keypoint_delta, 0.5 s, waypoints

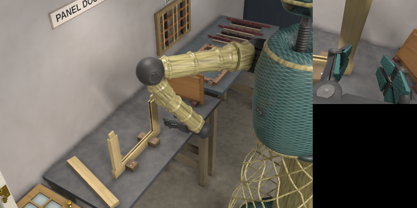R -6 1260 1512, -67 22 71, 72 -6 69, 64. Base. Camera 1397, -4 61 79, 100 7 0

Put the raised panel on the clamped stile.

R459412642587610523596567498 B500500500
